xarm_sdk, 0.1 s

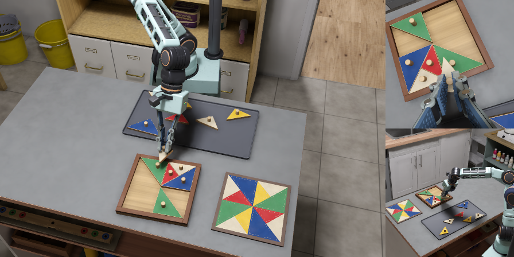R 590 5 90, 43 -11 -90, -26 -97 0, 11. Camera 1375 163 1074, -66 -6 -75, -8 100 -1
arm.set_servo_cartesian([590.0, 4.6, 89.7, -179.9, -26.2, -14.9])
arm.set_gripper_position(70)

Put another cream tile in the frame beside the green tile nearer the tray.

arm.set_servo_cartesian([612.5, -27.8, 86.7, -180.2, -26.8, -23.2])
arm.set_gripper_position(3)
